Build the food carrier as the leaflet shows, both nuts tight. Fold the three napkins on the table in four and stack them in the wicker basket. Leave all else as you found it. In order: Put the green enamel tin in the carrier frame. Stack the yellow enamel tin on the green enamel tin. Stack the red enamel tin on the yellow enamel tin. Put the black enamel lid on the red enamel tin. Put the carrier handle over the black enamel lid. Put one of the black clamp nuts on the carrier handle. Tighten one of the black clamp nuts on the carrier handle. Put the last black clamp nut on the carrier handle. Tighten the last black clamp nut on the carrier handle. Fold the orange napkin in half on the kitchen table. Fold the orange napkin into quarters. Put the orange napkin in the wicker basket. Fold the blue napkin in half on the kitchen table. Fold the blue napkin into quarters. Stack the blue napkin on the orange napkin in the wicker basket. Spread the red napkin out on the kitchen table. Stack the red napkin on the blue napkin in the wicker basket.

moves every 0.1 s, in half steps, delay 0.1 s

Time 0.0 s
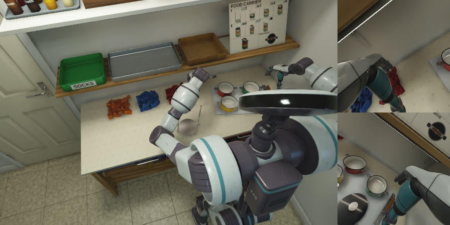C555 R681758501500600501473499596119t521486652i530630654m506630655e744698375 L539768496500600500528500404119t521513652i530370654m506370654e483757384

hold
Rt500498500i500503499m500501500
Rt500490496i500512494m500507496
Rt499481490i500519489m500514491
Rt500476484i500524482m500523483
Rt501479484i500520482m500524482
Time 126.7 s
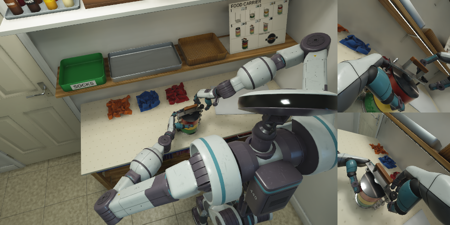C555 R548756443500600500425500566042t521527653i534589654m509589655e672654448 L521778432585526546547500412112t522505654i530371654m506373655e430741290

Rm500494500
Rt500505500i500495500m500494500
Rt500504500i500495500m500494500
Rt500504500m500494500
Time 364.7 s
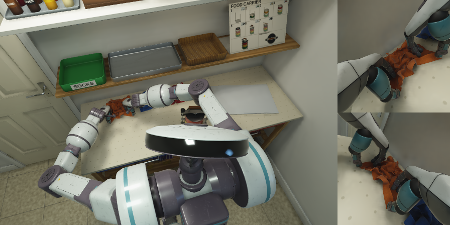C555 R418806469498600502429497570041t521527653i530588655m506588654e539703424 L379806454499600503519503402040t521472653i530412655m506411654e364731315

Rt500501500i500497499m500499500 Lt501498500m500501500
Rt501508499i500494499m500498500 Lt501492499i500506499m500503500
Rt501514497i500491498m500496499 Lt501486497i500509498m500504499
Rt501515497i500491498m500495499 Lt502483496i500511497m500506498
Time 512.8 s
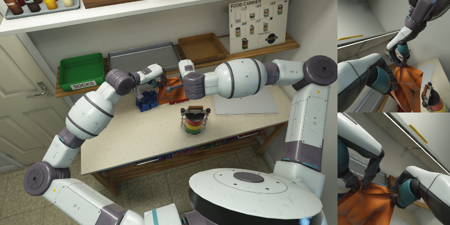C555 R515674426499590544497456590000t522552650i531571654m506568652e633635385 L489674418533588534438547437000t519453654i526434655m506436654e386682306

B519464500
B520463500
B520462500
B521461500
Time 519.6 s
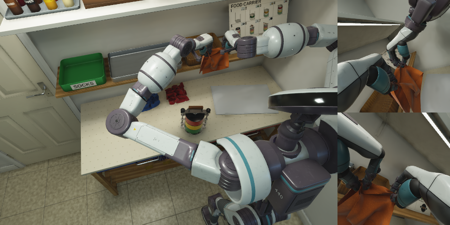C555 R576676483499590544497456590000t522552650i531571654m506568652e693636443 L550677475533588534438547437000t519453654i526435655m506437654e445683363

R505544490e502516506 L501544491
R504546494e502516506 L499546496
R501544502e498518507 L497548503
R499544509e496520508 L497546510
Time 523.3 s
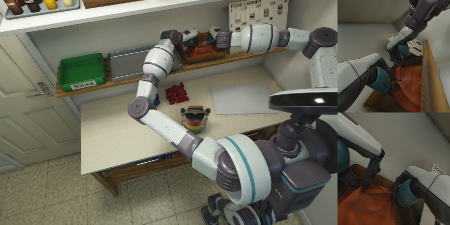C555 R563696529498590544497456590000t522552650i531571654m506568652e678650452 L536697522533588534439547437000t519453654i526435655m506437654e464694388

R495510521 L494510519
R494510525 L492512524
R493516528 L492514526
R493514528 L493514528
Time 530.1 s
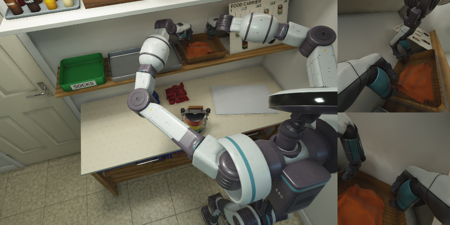C555 R562692542496595530490470595016t521540653i530576655m506576655e673649453 L521689525521593528443535426022t522463653i530421655m506420655e463683389

R471504466493496498500t500501500i500498500m500499500 L439476418503488497500
R469508467491496499500t501507498i500495498m500497499 L442480417503486497500
R471514468489496500500t500502500i500499500m500499500e482498502 L444486416503486497500
R471516468489496500500t500503499i500497499m500498499e481494500 L448490415501484497500
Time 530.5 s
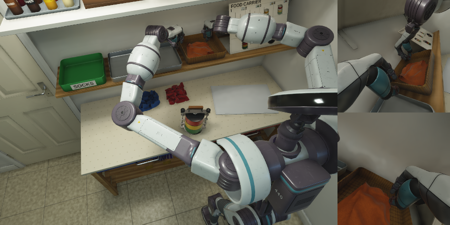C555 R556693535497597526488474596007t522544653i530571654m506572654e670649453 L507684507520592534451539422022t522463653i530421655m506420655e449682369

R471518468491496499500t500506498i500495499m500497499 L451494411499482498500
R472520470489496498500t500498500i500501500m500501500 L455494410497480499500
R475528471489496498500t500502500i500499500m500499500 L456498407496480499500
R476532475489496498500t499496502i500504501m500502501 L461496408496480501500e469482401
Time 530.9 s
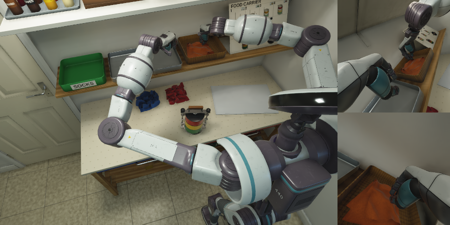C555 R550697528497598518485481597000t522549651i530567653m506569654e666649454 L497682489516592537463540416022t522463653i530421655m506420655e439681348

R479536478489496500500t500499500i500501500m500500501 L464496411496480501500e476480403
R486540484491496499500t500498501i500502501 L473498425496484501500
R489536487494496500500 L482496445496488501500
R492542490496496499500 L492504471
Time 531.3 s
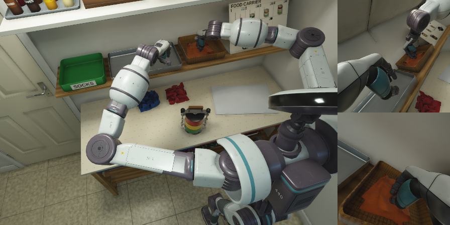C555 R546704523498599512482488598004t521546653i530570654m506570655e663651455 L489681470510592538475539411022t522463653i530421655m506420655e434678328

R497530497497496499500
R499512503
R499512503
R496512499
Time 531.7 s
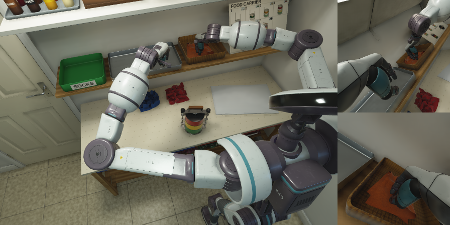C555 R545709522498600509479491597005t521546653i530571655m506570655e662654455 L488681466509593537477538410022t522463653i530421655m506420655e434677324

R493512498
R489510498
R486510497
R483510495t503497501e490498502
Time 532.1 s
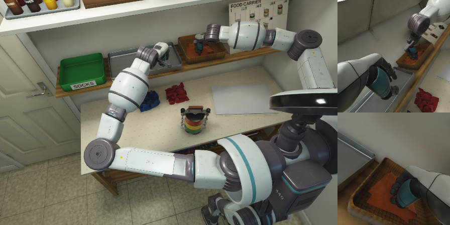C555 R544709521498600509479491597003t519547653i530571655m506570655e661654455 L488681466509593536477537410022t522463653i530421655m506420655e434678325

R483510493t504496501e485494501
R482510492
R483508493t505494502
R485508493t504494502
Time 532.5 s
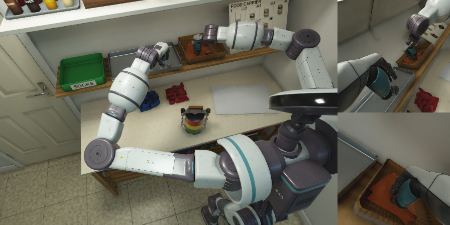C555 R541709520498600509479491597002t520548652i530571655m506570655e659653455 L488681466509593536477537410022t522463653i530421655m506420655e434678325

R485508493
R483510493t504493502
R483510493
R485510495
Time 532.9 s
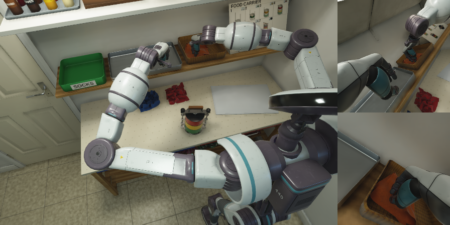C555 R538709518498600509479491597004t521547653i530571655m506570655e656653455 L488681466509593536477537410022t522463653i530421655m506420655e434678325

R490510497
R493510498t502494502
hold
R498510501t502494502
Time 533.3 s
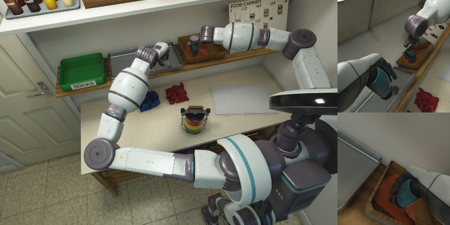C555 R536709517498600509479491597005t522546653i530571655m506570655e655653455 L488681466509593536477537410022t522463653i530421655m506420655e434678325

hold
Rt502493502
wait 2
L497502503
hold
Rt501494501
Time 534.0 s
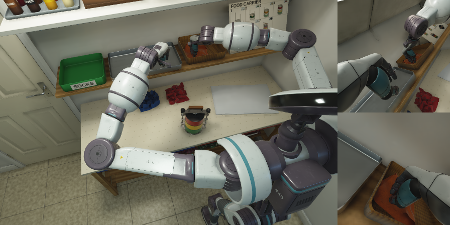C555 R536709517498600509479491597005t522545654i530571655m506570655e655653455 L488681466509593536477537410022t522463653i530421655m506420655e434678325

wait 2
R498502501
R498490501
R500472500t500495501
R502456499503500501500t499499500e504474494
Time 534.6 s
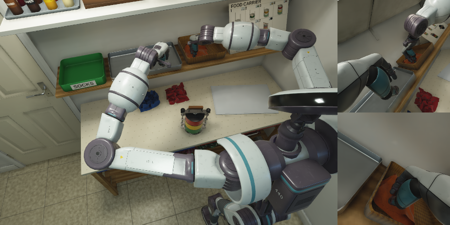C555 R536708517498600509479491597009t523542654i530571655m506570655e654653455 L488681467509593536477537410022t522463653i530421655m506420655e434678325

R508450497507500502500t499504499e512470493
R513454495511502502500t499505499e519474493
R521460494511502502500e528480494
R524460496511500502500e531480493
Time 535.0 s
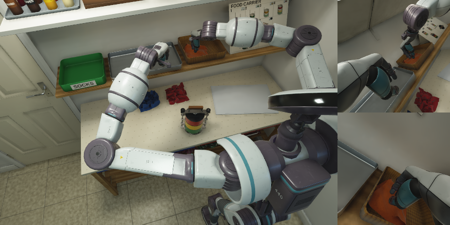C555 R538697517497599515480485597007t522543654i530571655m506570655e657648454 L488681466509593536477537410022t522463653i530421655m506420655e433678325

R522472496509498501500e528486494
R516478498m500501500
R508492499503500501500
hold
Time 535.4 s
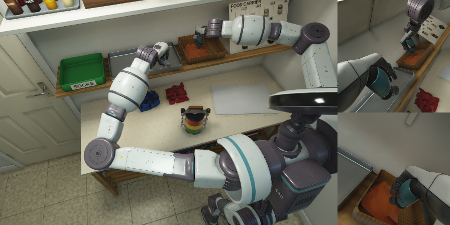C555 R542691516496598520480479596006t522545653i530571655m506571655e663644453 L488681467509593536477537410022t522463653i530421655m506420655e434678325

R498502501
hold
hold
hold
R504508505497500499500
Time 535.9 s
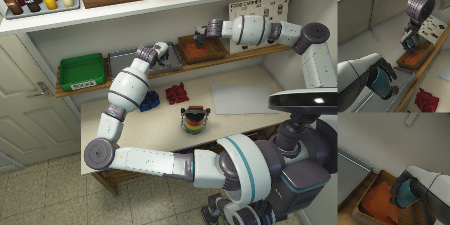C555 R542691516495598521480479596006t522545653i530571655m506571655e663645453 L488681467509593536477537410022t522463653i530421655m506420655e433678325

R505516515496500499500
R509528524493500498500
R510536528490500497500
R509540526489500498500
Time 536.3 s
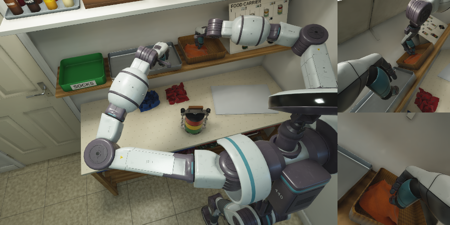C555 R543695519497599517480483596006t522545653i530571655m506571655e663647454 L488681466509593536477537410022t522463653i530421655m506420655e434678325

R508542523489500498500e493518505
R505546513491500499500e493518505
R499544504494500500500e495518504
R500540500
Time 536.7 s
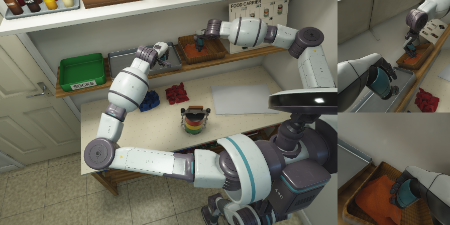C555 R544704523498600509479490597006t522545653i530571655m506571655e662651455 L488681467509593536477537410022t522463653i530421655m506420655e434678325

R500528500
R500516500
R500506500
R505506502
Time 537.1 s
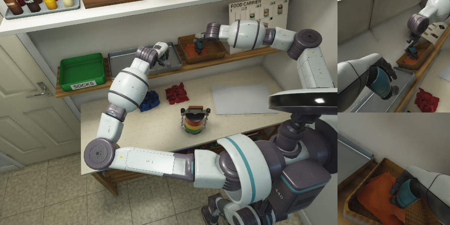C555 R544709523498600509479491597006t521545653i530571655m506571655e661654455 L488681467509593536477537410022t522463653i530421655m506420655e434678325

R508506505
R513506508t499500500
R518506508
R520506510
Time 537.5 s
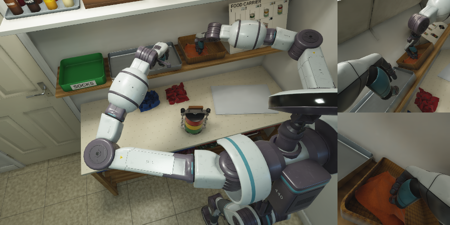C555 R546709524498600508479491597005t522546653i530571655m506571655e663654455 L488681466509593536477537410022t522463653i530421655m506420655e434678325

R520506510
R520506510
R520506510t498498501
R520506510
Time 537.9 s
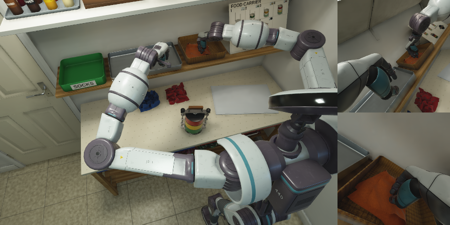C555 R550709526498600508479491597004t522547653i530571655m506571655e666655455 L488681466509593536477537410022t522463653i530421655m506420655e434678325

R520506510
R520506510t497497500e514494497
R520506510e514494497
R517506507t497497500e513502500
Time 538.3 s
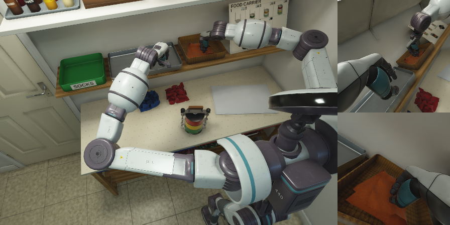C555 R554709527498600508480491597005t522546653i530571655m506571655e669655455 L488681466509593536477537410022t522463653i530421655m506420655e434678325

R513504506e509506501
R508498504e504496499
R503488503e501492497
R501474502e499488498
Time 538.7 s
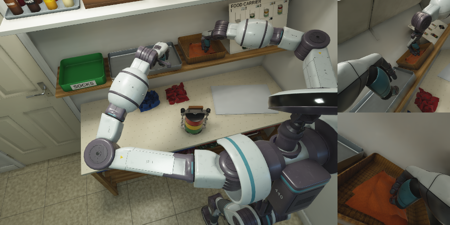C555 R556708528498600508480491598006t520544653i530571655m506571655e671654454 L488681467509593536477537410022t522463653i530421655m506420655e433678325

R502466499t501500500e499484498
R504460499502500499500t502501500
R510462498504500501500
R520472497504500501500
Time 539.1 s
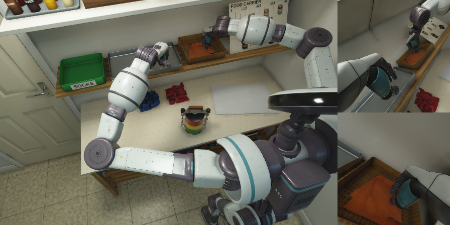C555 R556701528498600509479490597007t521544653i530571655m506571655e671651454 L488681467509593536477537410022t522463653i530421655m506420655e433678325

R530478495504500501500
R535484496
R535490498503500501500
R529494498503500501500
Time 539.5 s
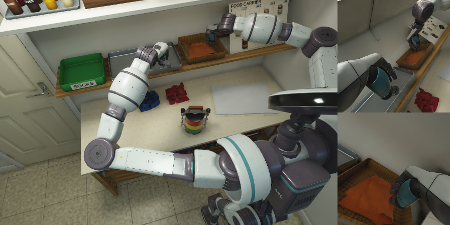C555 R563697528497599512480487597006t521545653i530571655m506571655e677650452 L488681467509593536477537410022t522463653i530421655m506420655e433678325

R522496496
hold
hold
R501502502
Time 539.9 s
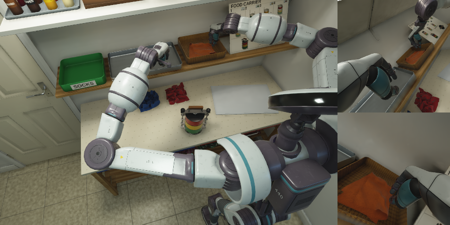C555 R567696527497599514480486597006t521545653i530571655m506571655e682650451 L488681467509593536477537410022t522463653i530421655m506420655e433678325

hold
hold
R500500500
hold
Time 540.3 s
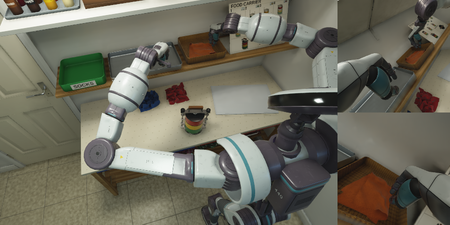C555 R567696527497599513480486597006t521545653i530571655m506571655e682650451 L488681467509593536477537410022t522463653i530421655m506420655e433678325

hold
hold
R499500498
Re499492498
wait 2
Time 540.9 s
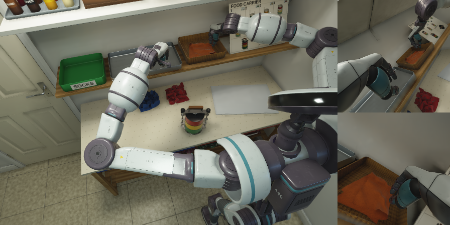C555 R567696527497599513480486597006t521545653i530571655m506571655e682649451 L488681467509593536477537410022t522463653i530421655m506420655e433678325

hold
R498506501
R498514501
R497526499497500499500
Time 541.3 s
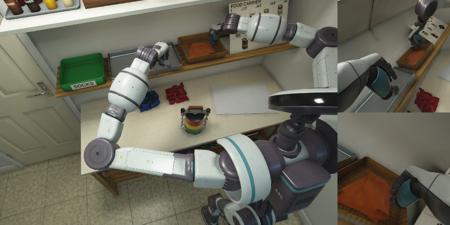C555 R566697527497599513480486597006t521545653i530571655m506571655e682649451 L488681467509593536477537410022t522463653i530421655m506420655e433678325

R497532497496500499500
R497536497496500499500
R497536497496500499500
R497528497496500499500
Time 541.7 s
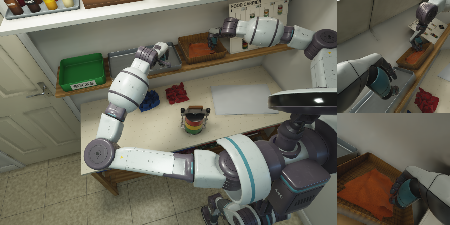C555 R566703527497599511480489597006t521545653i530571655m506571655e681652452 L488681467509593536477537410022t522463653i530421655m506420655e433678325

R497520497e494502502
R497510497497500499500
R494504496
R490502495
